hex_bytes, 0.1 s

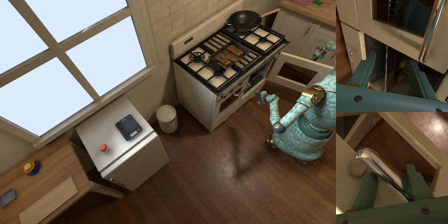R 1324 1538 1418, -50 86 -13, 83 51 21, 47. L 688 1530 1040, -33 65 69, -27 -76 59, 52. Base. Camera 2218, -11 85 51, 99 13 0

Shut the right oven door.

8008008008008008009AC80080080080080080087E800800800
